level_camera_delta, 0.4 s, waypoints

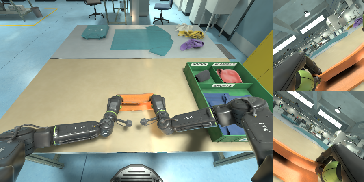R 95 598 415, -12 79 60, -4 -61 79, 0, tips 12 48 121, 21 55 125, 2 57 126, -12 50 122, -27 51 110. L -94 596 408, 13 79 60, -5 61 -79, 0, tips 10 -48 121, 20 -52 124, 4 -57 126, -12 -50 122, -28 -52 109. Base. Head 0 50. Camera 1438, 0 77 64, 100 0 0

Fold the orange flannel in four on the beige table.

R501505494502500500500t508526485i499480491m502489494r500501500l500500500 L501504494503500499500t510473485i500517492m501513494r500499500l500499500 B500500500
